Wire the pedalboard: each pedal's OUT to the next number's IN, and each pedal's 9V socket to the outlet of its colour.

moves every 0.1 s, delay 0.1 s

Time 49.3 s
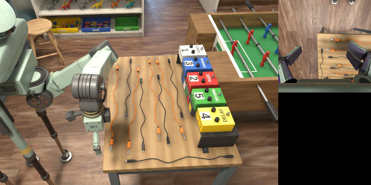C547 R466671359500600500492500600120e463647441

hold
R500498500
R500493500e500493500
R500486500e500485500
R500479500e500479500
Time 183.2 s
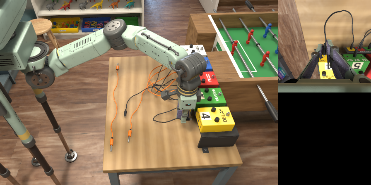C547 R544676385505600500495501600011e480630449

R511523504e504510500
R504515500500500499500
hold
hold
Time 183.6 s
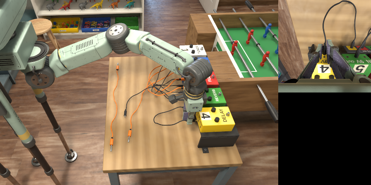C547 R549684387506600500495500600011e481633449

hold
R502500500
R504501501
R505501501
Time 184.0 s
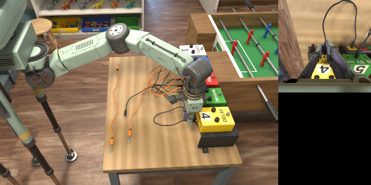C547 R550684387506600500495500600011e481633449

R506500500
R508500500
R510500501500500498500
R511500501500500497500
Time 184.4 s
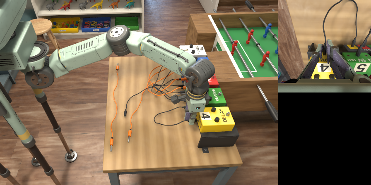C547 R552684387505600500495500600011e482634447

R513500501500500496500
hold
R509500501
hold
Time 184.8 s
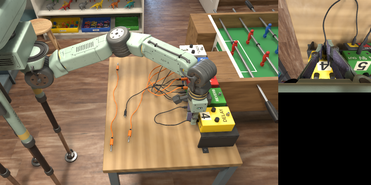C547 R553684387506600501495500600011e482634446

hold
R504500501500500498500
R500499500500500500500
R499499500
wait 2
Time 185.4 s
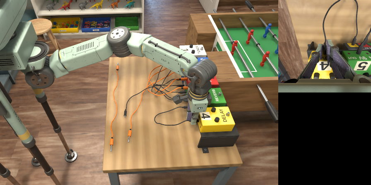C547 R553684387506600501495500600011e482634446

R499499500500500500510
R499499500500500500506
hold
hold
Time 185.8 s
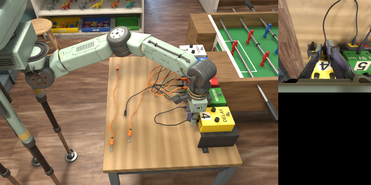C547 R552683387506600501495500600017e482634446

R496493501
R488478503e494485507
R476473508500504500519e489481520
R463481515499512500500e486485537
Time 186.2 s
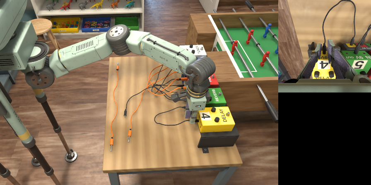C547 R547676388506600500497500600017e479629450

R457494521499519501500e483492547
R456501522500526501500e482497546
R457505521500530501500e482502542
R457506521500531501500
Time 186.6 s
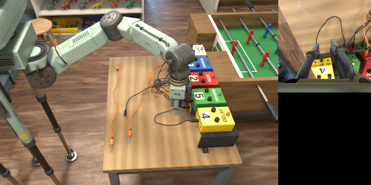C547 R529676397506600498532500595036e471627470

R458505521500530501500
R458505521500530501500
R458505521500530501500e480510533
R457506521500531501500e479511532
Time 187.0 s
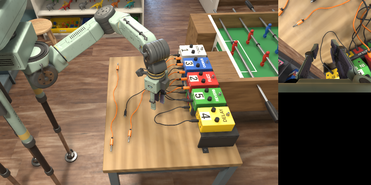C547 R513677405505600496565499576036e463631486

R457506521500531501500e479514530
R458506522500531501500e479517528
R461511520501530501500e481520525
R463520518500531501500e483526522
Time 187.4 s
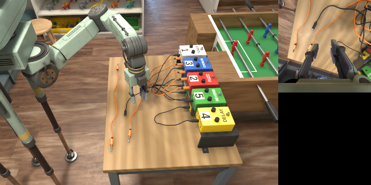C547 R495680415503600495592499539036e453638499

R473530513500529501500e488531518
R485538508500527501500e495532510
R494539503501520501500e499526506
R498531501500509501500
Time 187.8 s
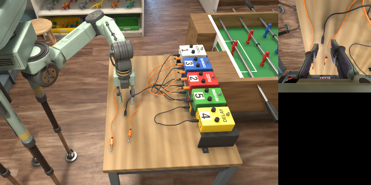C547 R485696419500600495600500497036e450651505

R499521500
R500509500500500500500
hold
hold
